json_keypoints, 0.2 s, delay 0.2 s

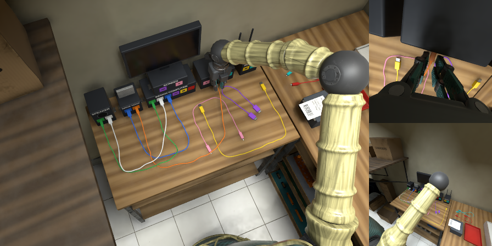R 811 -239 76, -1 0 -100, 0 -100 0, 18. Camera 206 136 1320, 36 -13 -92, -36 -93 -1
{"arm": {"points": [812.2, -238.8, 196.5, 811.4, -220.1, 76.4, 811.5, -258.2, 76.5]}}

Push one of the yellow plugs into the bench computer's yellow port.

{"arm": {"points": [764.8, -204.0, 208.0, 769.6, -182.3, 88.1, 769.7, -225.5, 88.1]}}
